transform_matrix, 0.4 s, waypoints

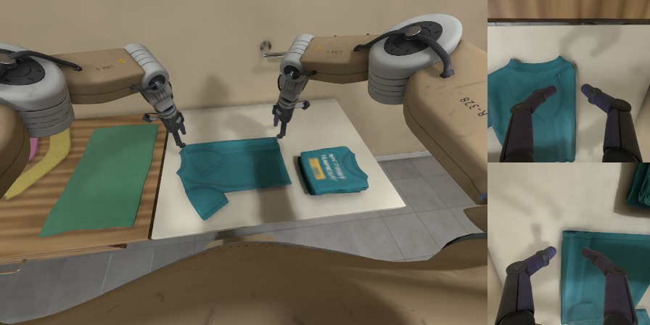R 543 -204 889, 14 0 -99, -99 0 -14, 40, tips 0 -29 146, 0 28 147. L 544 177 889, 14 0 -99, 99 1 14, 40, tips 0 28 146, 0 -28 147. Base. Head -7 57. Camera 91 -9 1380, 53 -7 -85, -12 -99 0
right matrix: 0.004 -0.990 0.141 0.543 -1.000 -0.004 0.000 -0.204 0.001 -0.141 -0.990 0.889; gripper: 0.040; thumb: 0.000 -0.029 0.146; index: 0.000 0.028 0.147
left matrix: -0.006 0.990 0.140 0.544 1.000 0.006 -0.002 0.177 -0.003 0.140 -0.990 0.889; gripper: 0.040; thumb: 0.000 0.028 0.146; index: 0.000 -0.028 0.147
base: 0.000 0.000 0.000
head: -0.122 1.002

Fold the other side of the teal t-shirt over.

right matrix: -0.003 -0.992 0.128 0.530 -1.000 0.003 0.000 -0.204 -0.001 -0.128 -0.992 0.888; gripper: 0.024; thumb: 0.000 -0.023 0.145; index: 0.000 0.021 0.145
left matrix: -0.005 0.992 0.126 0.526 1.000 0.006 -0.001 0.172 -0.002 0.126 -0.992 0.888; gripper: 0.025; thumb: 0.000 0.024 0.145; index: 0.000 -0.022 0.145
